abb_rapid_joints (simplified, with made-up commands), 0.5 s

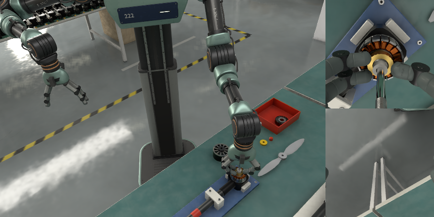R joints -20 80 136 69 -83 -45, 322 -352 294, 0 0 -100, 0 100 0, 126, tips 0 -75 146, 12 74 147, -12 74 147. L joints 28 4 55 3 -84 -107, 563 269 73, 0 0 -100, 26 97 0, 21, tips 0 21 129, 12 -17 131, -12 -16 131. Torso joints 889. Base. Camera 1121 47 868, -77 -3 -64, 4 99 -10
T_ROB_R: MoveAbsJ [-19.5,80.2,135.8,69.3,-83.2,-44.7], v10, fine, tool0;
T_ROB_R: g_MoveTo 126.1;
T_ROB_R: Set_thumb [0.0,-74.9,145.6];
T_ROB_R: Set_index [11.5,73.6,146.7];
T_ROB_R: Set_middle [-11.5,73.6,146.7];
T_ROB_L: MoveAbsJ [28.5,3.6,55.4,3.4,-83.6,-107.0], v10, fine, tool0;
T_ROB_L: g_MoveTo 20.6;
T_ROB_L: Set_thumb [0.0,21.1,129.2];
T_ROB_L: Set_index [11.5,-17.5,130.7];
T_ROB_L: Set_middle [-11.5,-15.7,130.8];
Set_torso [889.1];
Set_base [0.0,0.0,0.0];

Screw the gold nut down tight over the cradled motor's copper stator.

T_ROB_R: MoveAbsJ [-19.1,79.2,135.8,69.0,-84.2,-45.0], v10, fine, tool0;
T_ROB_L: MoveAbsJ [28.6,3.6,54.9,3.1,-83.5,-165.4], v10, fine, tool0;
T_ROB_L: g_MoveTo 6.1;
T_ROB_L: Set_thumb [0.0,13.5,125.5];
T_ROB_L: Set_index [11.5,-9.2,127.0];
T_ROB_L: Set_middle [-11.5,-9.4,127.4];
